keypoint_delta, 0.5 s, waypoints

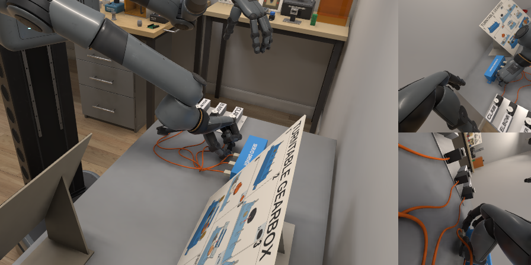R 131 556 760, 58 79 -23, 53 -15 83, 1, tips 15 32 108, 25 55 109, 6 45 63, -14 43 56. L 148 319 962, 0 100 0, -71 0 71, 96, tips 17 13 122, 29 -106 123, 6 -107 125, -18 -107 121. Base. Camera 564, 4 55 84, 100 -8 0

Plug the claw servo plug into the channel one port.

R501500499502500505497501497t505517492i499485490m500500500r500500501 L501501499 B500500500
